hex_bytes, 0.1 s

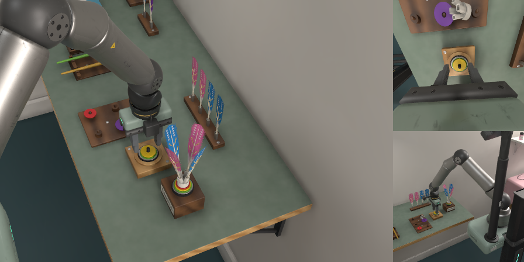R -68 990 801, 0 100 0, 91 0 42, 45. Camera 1873, 4 76 65, 100 -5 0

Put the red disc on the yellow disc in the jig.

8CA79A7C2800800800962
